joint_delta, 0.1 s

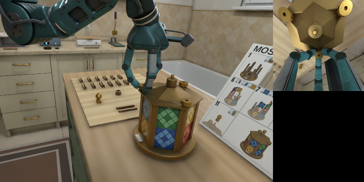R joints 63 20 101 35 -98 130, 328 -351 158, 0 0 -100, -100 1 0, 17, tips 0 -17 152, 15 9 152, -14 8 151. Torso joints 812. Base. Camera -7 -637 324, 68 63 -39, 70 -71 7

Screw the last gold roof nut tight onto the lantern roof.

R500498504491509515497t500525485i468481476m529483479 B500500500
